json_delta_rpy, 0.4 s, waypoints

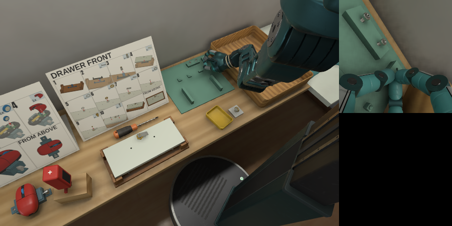R 396 -417 31, 75 -38 -54, -16 -90 41, 2, tips 0 -10 152, 7 4 151, -8 5 151. Base. Camera 103 384 831, 28 -45 -85, -82 -57 3

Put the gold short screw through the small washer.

{"arm": {"position": {"x": -42.6, "y": 32.2, "z": 17.1}, "rotation": {"roll": 2.9, "pitch": 1.2, "yaw": -1.1}, "grip": 0.00, "thumb": {"thumb_x": 0.0, "thumb_y": 1.5, "thumb_z": -1.1}, "index": {"index_x": -1.7, "index_y": -0.8, "index_z": -0.9}, "middle": {"middle_x": 2.5, "middle_y": -1.7, "middle_z": -1.2}}, "base": {"forward": -0.1, "left": 0.0, "turn_left": 0.0}}
